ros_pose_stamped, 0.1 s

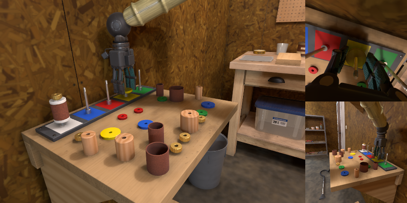R 889 -505 930, 0 0 -100, -42 -91 0, 53. Base. Camera 631 208 1165, 19 -91 -37, -98 -19 -4
pose: {position: {x: 0.8886, y: -0.5046, z: 0.9302}, orientation: {x: -0.976, y: 0.218, z: 0.000, w: 0.000}}
gripper: {position: 0.0532}
base: {forward: 0.0000, left: 0.0000, turn_left: 0.000}

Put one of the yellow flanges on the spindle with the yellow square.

pose: {position: {x: 0.8889, y: -0.5043, z: 0.9235}, orientation: {x: -0.976, y: 0.217, z: -0.002, w: 0.000}}
gripper: {position: 0.0434}
base: {forward: 0.0002, left: 0.0000, turn_left: 0.000}
